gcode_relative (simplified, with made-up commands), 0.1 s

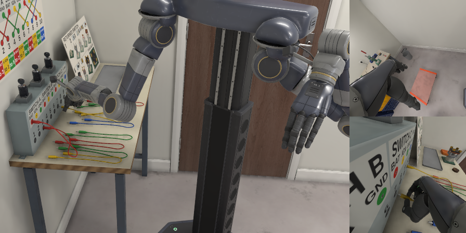R 121 -694 35, 21 -38 -90, -88 -48 0, 1, tips 18 35 106, 19 56 108, 7 45 63, -10 43 56, -22 42 51. L 266 366 406, 0 0 -100, -100 0 0, 96, tips 15 12 123, 21 -106 124, 4 -106 125, -13 -107 122, -28 -104 102. Base. Camera 1074 550 885, -72 -48 -50, -58 81 5

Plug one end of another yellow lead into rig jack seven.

T1 G91 G1 X1.6 Y-2.6 Z0.7 A0.0 B0.0 C0.0 S0.0
